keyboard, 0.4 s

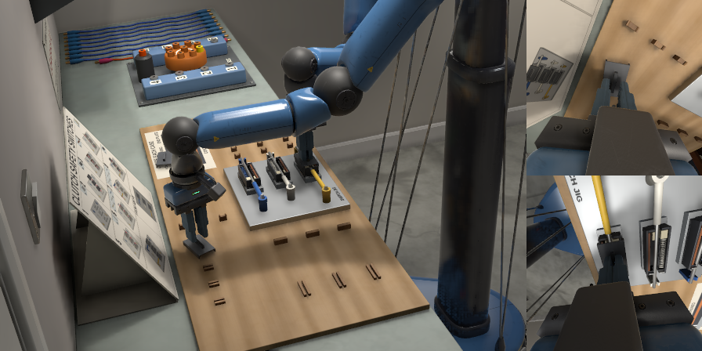R 32 813 1487, 1 100 -1, -97 0 -26, 5. L -208 838 1228, 0 100 0, 83 0 56, 16. Base. Camera 890, -4 50 86, 100 8 0

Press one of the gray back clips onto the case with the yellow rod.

R> f12 x5
